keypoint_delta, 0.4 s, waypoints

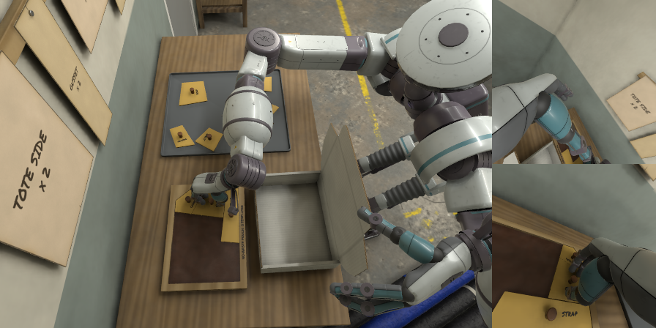R -124 932 393, 1 100 -1, -95 1 32, 35, tips 21 30 153, 34 85 155, 9 85 154. L 184 550 133, -83 33 45, 43 -15 89, 119, tips 21 13 152, 30 -130 154, 6 -130 154. Base. Camera 1834, -1 87 49, 100 1 0

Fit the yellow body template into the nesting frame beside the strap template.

R500481501504500499496500501t500499500i500500500m500501500 Lt500500500 B500500500
